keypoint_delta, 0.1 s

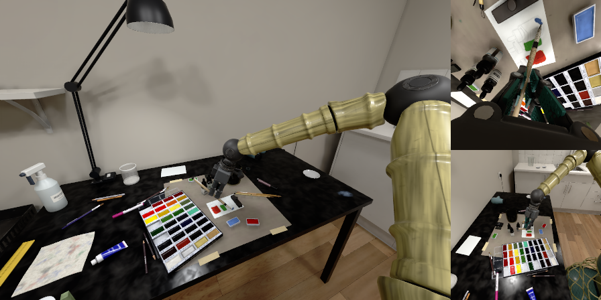R -45 473 580, -33 94 8, -22 1 -98, 10. Base. Camera 561, 0 42 91, 100 0 0

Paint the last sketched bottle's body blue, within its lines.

R499500509498501489503500508 B500500500
